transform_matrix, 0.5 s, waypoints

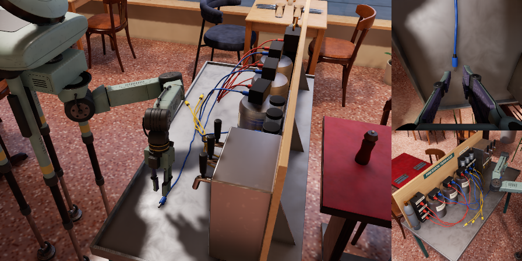R 634 -200 82, 5 -19 -98, 100 -7 7, 26. Base. Camera 978 -901 922, -24 75 -62, 95 30 0
matrix: 0.084 0.995 0.052 0.634 0.979 -0.072 -0.191 -0.200 -0.186 0.067 -0.980 0.082; gripper: 0.026
base: 0.000 0.000 0.000

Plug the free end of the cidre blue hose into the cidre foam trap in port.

matrix: 0.083 0.995 0.052 0.635 0.979 -0.072 -0.191 -0.182 -0.186 0.067 -0.980 0.022
